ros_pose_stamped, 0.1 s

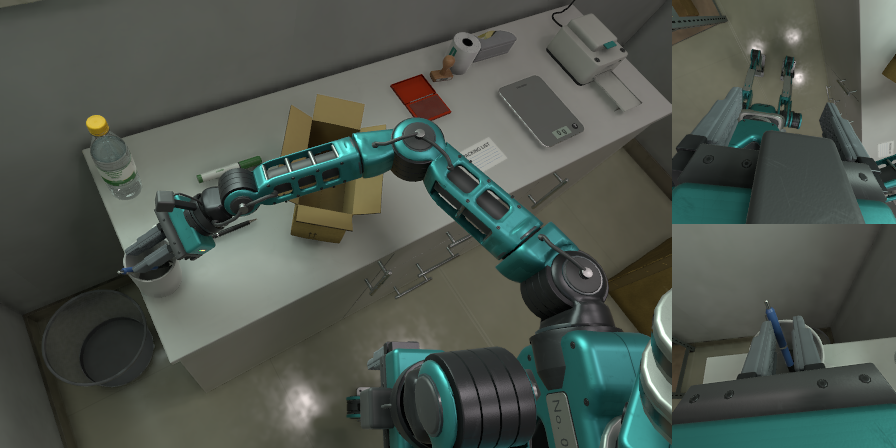R 687 -298 118, 76 39 -53, 50 -86 9, 22. L 344 -48 355, 0 0 -100, 0 -100 0, 94. Camera 489 -23 851, -17 -44 -88, -98 0 18
right_pose: {position: {x: 0.6869, y: -0.2985, z: 0.1179}, orientation: {x: -0.837, y: -0.250, z: -0.479, w: 0.090}}
right_gripper: {position: 0.0225}
left_pose: {position: {x: 0.3437, y: -0.0481, z: 0.3552}, orientation: {x: 1.000, y: 0.001, z: 0.000, w: 0.001}}
left_gripper: {position: 0.0940}

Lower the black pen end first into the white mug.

right_pose: {position: {x: 0.6828, y: -0.3039, z: 0.1240}, orientation: {x: -0.839, y: -0.250, z: -0.475, w: 0.089}}
left_pose: {position: {x: 0.3437, y: -0.0480, z: 0.3552}, orientation: {x: 1.000, y: 0.001, z: 0.000, w: 0.000}}
